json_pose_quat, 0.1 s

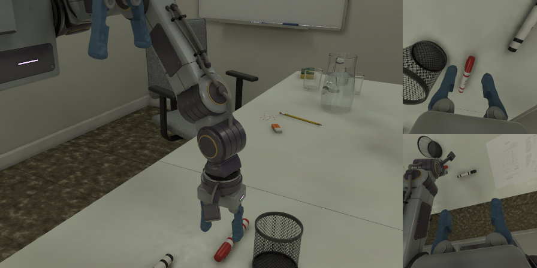R 368 3 411, 0 0 -100, 0 -100 0, 72. L 454 140 72, 0 7 -100, -100 -4 0, 46. Camera 719 -397 503, -46 80 -39, 86 50 1
{"right": {"position": [0.368, 0.003, 0.411], "rotation": [0.000, 1.000, 0.000, 0.001], "gripper": 0.072}, "left": {"position": [0.454, 0.140, 0.072], "rotation": [0.025, -0.719, 0.694, 0.027], "gripper": 0.046}}

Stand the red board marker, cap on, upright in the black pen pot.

{"right": {"position": [0.368, 0.003, 0.410]}, "left": {"position": [0.454, 0.140, 0.065], "rotation": [0.029, -0.718, 0.694, 0.031]}}
